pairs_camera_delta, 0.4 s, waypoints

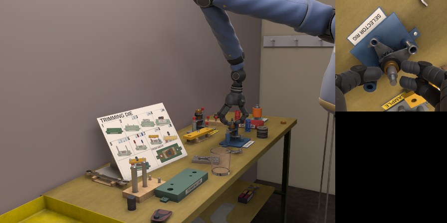R 340 68 1845, -7 96 28, -97 0 -26, 30, tips 0 -27 158, 15 25 160, -15 26 160. Base. Camera 573, -3 -98 -22

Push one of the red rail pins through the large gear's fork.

position x=+3 y=-78 z=+39 rotation rx=+11.1 ry=-8.4 rz=+6.8 grip=-6 thumb thumb_x=+0 thumb_y=+3 thumb_z=+0 index index_x=+0 index_y=-3 index_z=+0 middle middle_x=+0 middle_y=-4 middle_z=+0 | base forward=+0 left=+0 turn_left=+0.0
